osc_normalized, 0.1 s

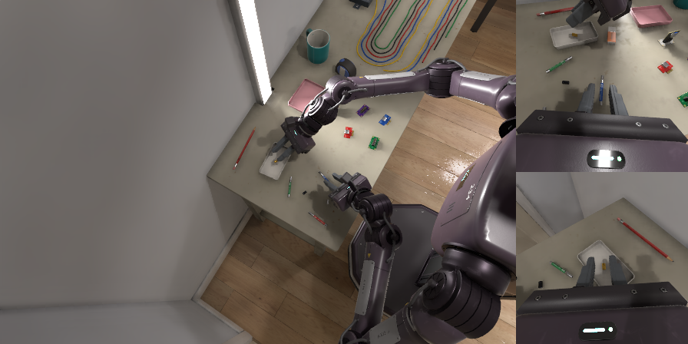R 603 38 62, 39 66 -65, 86 -51 0, 24. L 415 32 57, 70 -25 -67, -35 -94 -1, 24. Camera 308 356 1145, 28 -20 -94, -84 -53 -14

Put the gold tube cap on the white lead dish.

[-0.015, -0.024, 0.043, 0.000, 0.000, 0.000, 0.24, -0.027, 0.004, 0.040, 0.000, 0.000, 0.000, 0.24]
